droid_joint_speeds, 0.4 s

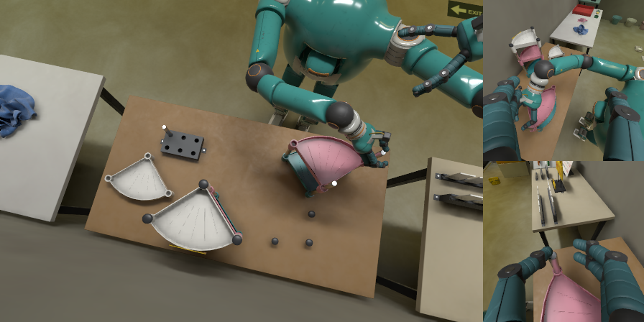R joints 110 14 -47 72 -88 62 -103, 456 290 379, -1 81 -58, 100 3 3, 31, tips 0 -26 146, 12 23 147, -12 23 146. L joints 115 78 -10 100 -57 102 -71, 326 186 637, 41 -70 -58, -86 -51 0, 126, tips 0 75 145, 12 -74 147, -12 -74 147. Torso joints 442. Base. Camera 817 -18 1208, -19 -10 -98, -42 91 -1

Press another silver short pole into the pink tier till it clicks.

[-0.14, 0.04, -0.10, 0.31, -0.15, -0.12, 0.21, 0.76, 0.000, 0.005, -0.001, 0.000, 0.000, 0.000, 0.000, 0.000, 0.000, -0.01, 0.00, 0.00, 0.00, 0.00, 0.00, -0.01, 0.00, 0.000, 0.000, 0.000, 0.000, 0.000, 0.000, 0.000, 0.000, 0.000, 0.001, 0.000, 0.000, 0.000]
